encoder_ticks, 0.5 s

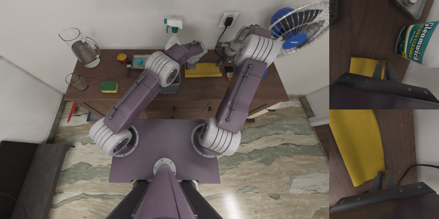R joints 21 54 67 9 44 60, 584 -362 23, 28 1 -96, 96 4 28, 14. L joints -41 63 54 -28 46 -30, 569 -144 26, 48 3 -88, 88 4 48, 14. Torso joints 570. Camera -1 -2 656, 36 0 -93, 1 -100 0
2292,2663,2813,2156,2550,2730,14,1578,2761,2657,1734,2570,1712,14,570

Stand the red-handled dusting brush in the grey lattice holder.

2294,2632,2823,2187,2528,2677,17,1576,2738,2663,1676,2571,1763,14,570
